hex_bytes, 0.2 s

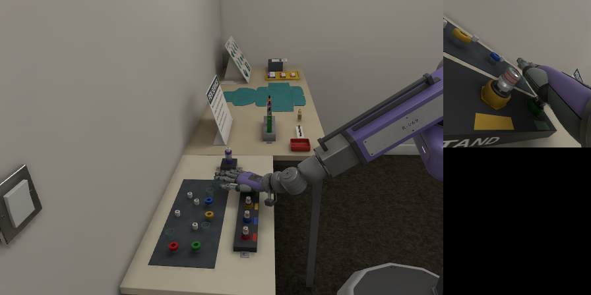R 8 682 942, -43 86 26, -74 -50 45, 26, tips 56 104 74, 27 141 92, 5 149 97, -18 141 93, -39 121 81. Base. Camera 671, -3 46 89, 100 6 0

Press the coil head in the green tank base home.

80A7E382D800800800B75800800800800800800800800800800800800800800800800800800
